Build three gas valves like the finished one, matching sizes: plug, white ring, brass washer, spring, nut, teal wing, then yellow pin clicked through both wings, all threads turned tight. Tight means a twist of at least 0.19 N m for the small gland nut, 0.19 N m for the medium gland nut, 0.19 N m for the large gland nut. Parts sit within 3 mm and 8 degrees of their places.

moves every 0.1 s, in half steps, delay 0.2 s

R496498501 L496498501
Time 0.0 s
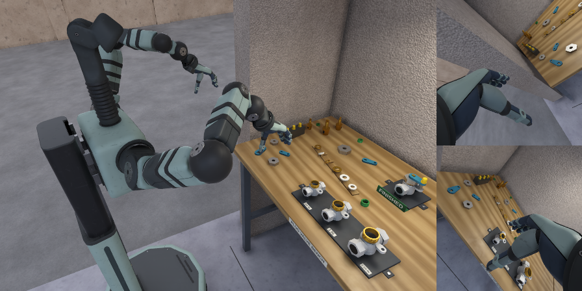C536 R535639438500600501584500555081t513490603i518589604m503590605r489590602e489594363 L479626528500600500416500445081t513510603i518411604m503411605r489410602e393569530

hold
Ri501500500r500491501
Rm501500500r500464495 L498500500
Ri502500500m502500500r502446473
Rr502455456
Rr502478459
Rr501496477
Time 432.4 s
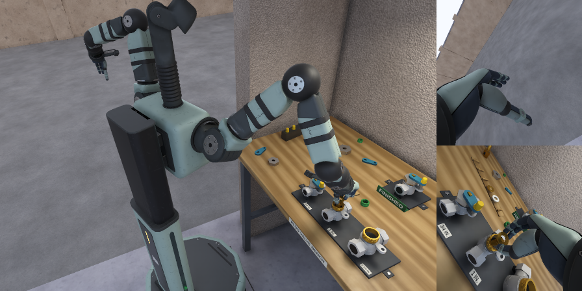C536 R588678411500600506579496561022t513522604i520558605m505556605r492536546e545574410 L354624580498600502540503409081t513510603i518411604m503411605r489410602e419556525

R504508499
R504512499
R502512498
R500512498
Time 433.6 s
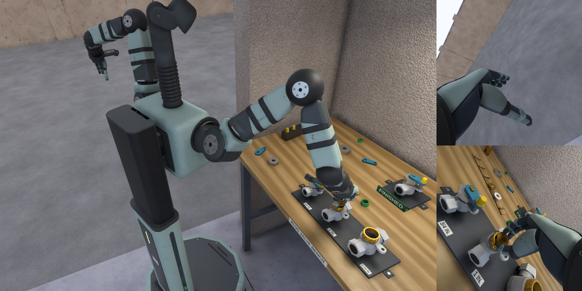C536 R588682411500600506579496561022t513522604i520558605m505555605r492536546e547577408 L354624580498600502540503409081t513510603i518411604m503411605r489410602e419556525

R501500496
R500500498
R498500500
hold
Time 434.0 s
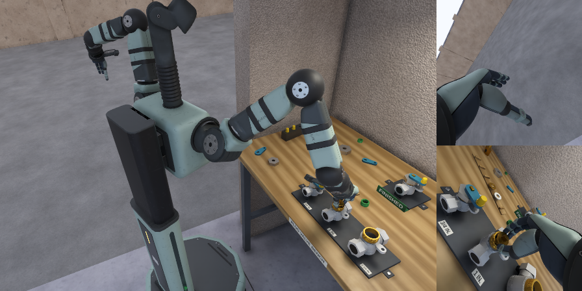C536 R589682411500600506579496561022t513522604i520558605m505555605r492536546e547577408 L354624580498600502540503409081t513510603i518411604m503411605r489410602e419556525

R498500500t500506499i500496499m500497499
Rt500502500i500499500m500499500
Rt500499500i500501500m500501500
hold
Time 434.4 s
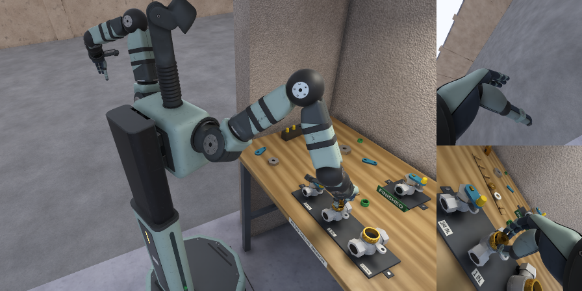C536 R589682411500600506579496561022t512522604i520558605m505555605r492536546e547577408 L354624580498600502540503409081t513510603i518411604m503411605r489410602e419556525

Rt500499500i500501500m500502500
Ri500502500
Rt500497500i500503500m500504500
Rt501493500i500506500m500509500r500499503
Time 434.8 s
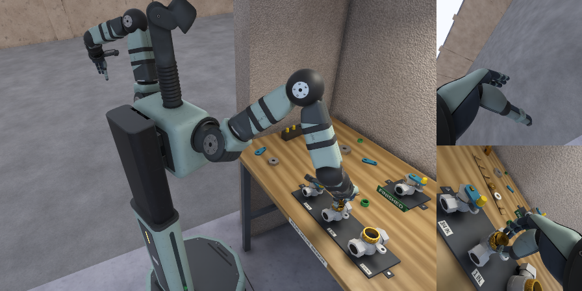C536 R589682411500600506579496561025t512520604i520559605m505557605r492536546e547577408 L354624580498600502540503409081t513510603i518411604m503411605r489410602e419556525

Ri500504500m500510500r500498505
Rt500496500m500505500r500498507
Rt500499500
Rr500500504
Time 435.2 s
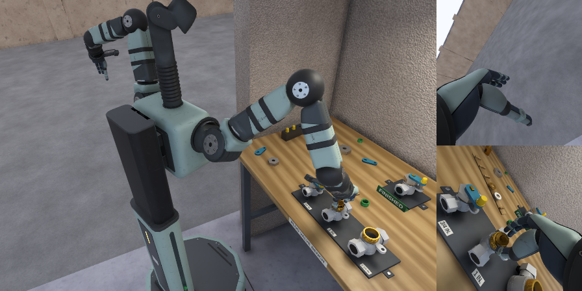C536 R589682411500600506579496561038t513514604i520565605m505566605r492534551e547577408 L354624580498600502540503409081t513510603i518411604m503411605r489410602e419556525

hold
hold
R494486503494500499500r500500501
R491476506490500500500t500502500i500498500m500499501
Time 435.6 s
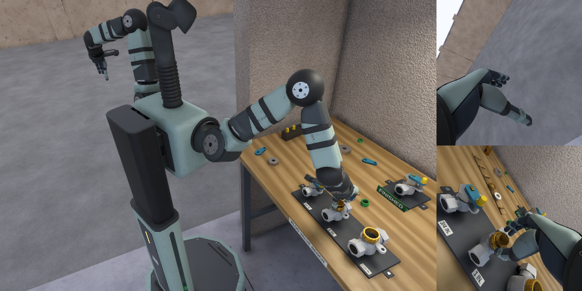C536 R589682411500600506579496561038t513514604i520565605m505565605r492534555e547577408 L354624580498600502540503409081t513510603i518411604m503411605r489410602e419556525

R491480506492500499500t500505500i500495500m500496501
Rt500508500i500491500m500492500
Rt500510500i500490500m500490500
Rt500504500i500495500m500494500
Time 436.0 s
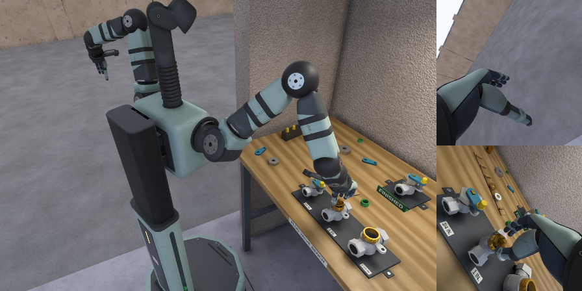C536 R587679412501600500579499561027t513520604i520559605m505560605r492534555e545574413 L353624580498600502540502409081t513510603i518411604m503411605r489410602e419556525

Rt500504500i500496500m500495500
Rt500500499m500499500
Rt500505499i499496499m500497499r500500499
Rt500501500i500499500m500498500r499500500
Ri500499500r499500500
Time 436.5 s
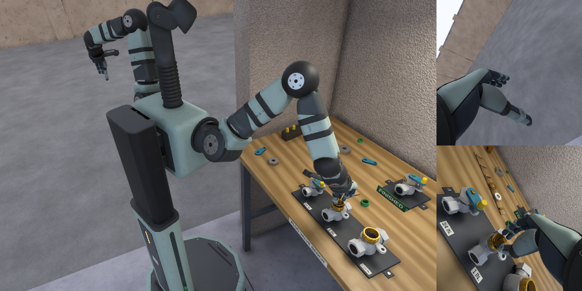C536 R587679412501600500579499561016t513525604i520553605m505554605r492534555e545574413 L354624580498600502540503409081t513510603i518411604m503411605r489410602e419556525

Rt500504499i500497499m500497499r500500499
Rt500501500i500501500m499500500r501500500
Ri500501500m500501500
R498502498m500501501r500500501
R498506498
R498508498
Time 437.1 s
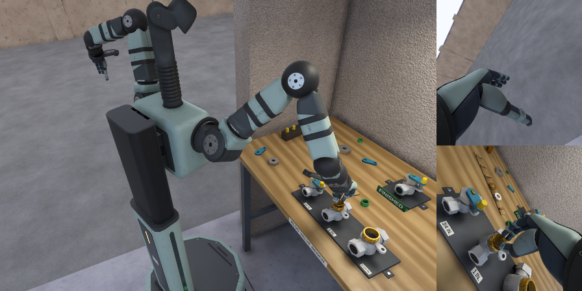C536 R587679412501600500579499561013t513527604i520552605m505552605r492534555e545574413 L354624580498600502540503409081t513510603i518411604m503411605r489410602e419556525

R498510500
R498510500
R500508500
R498504500
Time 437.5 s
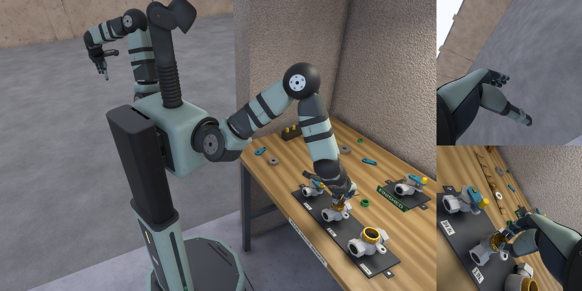C536 R587681412501600501579499562013t513526604i520552605m505552605r491534556e546575412 L354624580498600502540503409081t513510603i518411604m503411605r489410602e419556525

R498504502
R496504499m500502501
R493502495m500503501
R495502493
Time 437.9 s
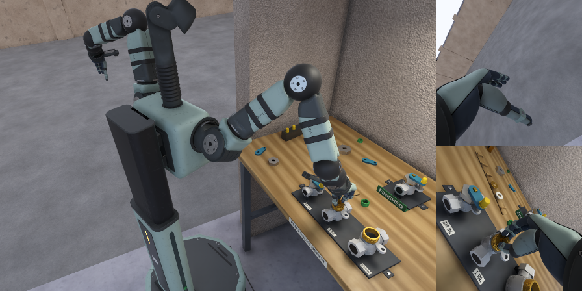C536 R588681413501600500579499562012t513526604i520552605m505550604r491534556e547575412 L353624580498600502540503409081t513510603i518411604m503411605r489410602e419556525

R501500492
R503500495
R506500499
R502500502i499498500m500499500
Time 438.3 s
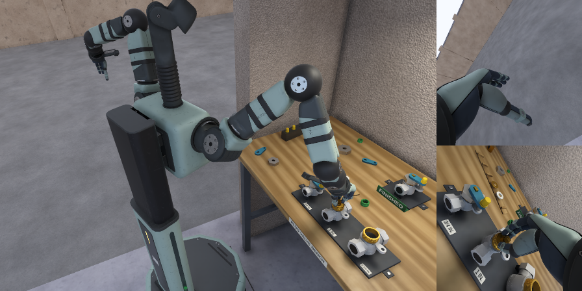C536 R587682412501600501579499562015t513527604i520554605m505554606r491534556e547576412 L353624580498600502540502409081t513510603i518411604m503411605r489410602e419556525

R496498501
R494486499t500499501
R496474499t500497501i500502500m500502500
R498480500t500494500i500506500m500505500
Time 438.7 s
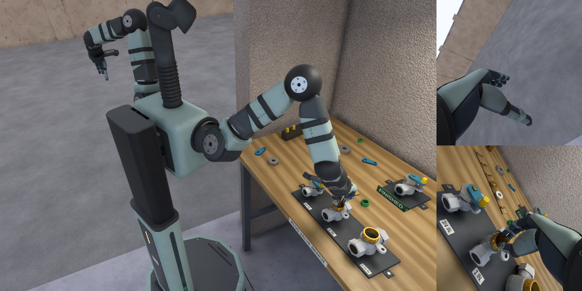C536 R587681412500600500579499561013t513526604i520552605m505553606r491534556e546575412 L354624580498600502540503409081t513510603i518411604m503411605r489410602e419556525

R498492500t500491500i500510500m500509500
Rt500490500i500511500m500510500
hold
hold
